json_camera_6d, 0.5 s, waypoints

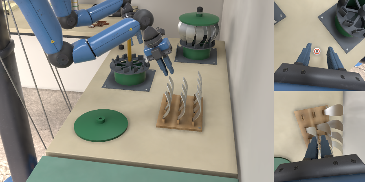R 123 -78 1309, 44 81 38, 88 -31 -37, 13. L -5 -250 1739, 27 96 5, -85 27 -45, 46. Base. Camera 750, -1 -87 -50
{"right": {"position": [0.123, -0.078, 1.309], "rotation": [0.181, -0.493, 0.851, 0.878, -0.310, -0.366], "gripper": 0.013}, "left": {"position": [-0.005, -0.250, 1.739], "rotation": [0.448, -0.076, -0.891, -0.852, 0.265, -0.451], "gripper": 0.046}, "base": [0.000, 0.000, 0.000]}

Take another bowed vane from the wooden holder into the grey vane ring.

{"right": {"position": [0.125, -0.056, 1.320], "rotation": [0.176, -0.493, 0.852, 0.878, -0.312, -0.362], "gripper": 0.013}, "left": {"position": [-0.004, -0.250, 1.738], "rotation": [0.443, -0.091, -0.892, -0.852, 0.267, -0.451], "gripper": 0.046}, "base": [0.000, 0.000, 0.000]}
